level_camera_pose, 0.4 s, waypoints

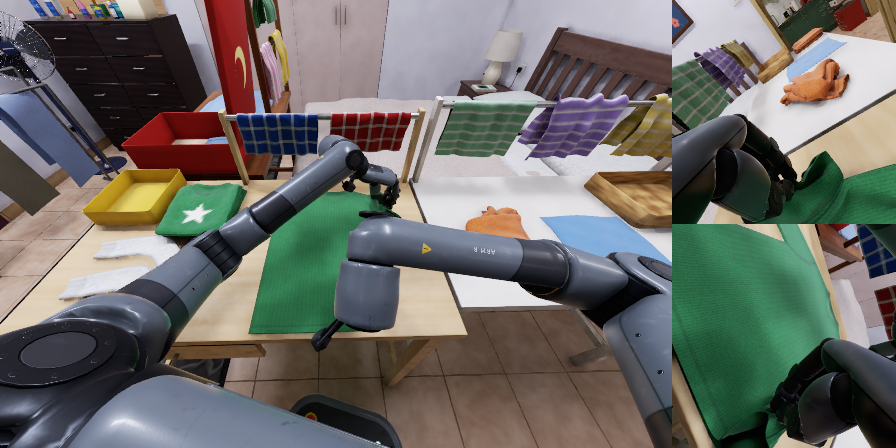R 71 454 216, 44 90 0, -34 16 93, 0, tips 16 50 119, 24 54 124, 6 57 125, -13 51 121. L 143 450 504, 21 98 2, -96 21 -19, 0, tips 16 -47 120, 25 -59 125, 6 -57 123, -13 -54 121. Base. Head 15 47. Camera 1305, 0 73 68, 100 0 0
R518613304544590500466516593000t500500500i500500500m500500500r500500500 L536612376521598502404521481000t500500500i500500500m500500500r500500500 B500500500 E500500

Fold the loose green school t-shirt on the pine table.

R518613304544590501466516593000t505519489i499483492m500490495r500501500 L528607376530595501407530481000t504478488i498519492m500506497
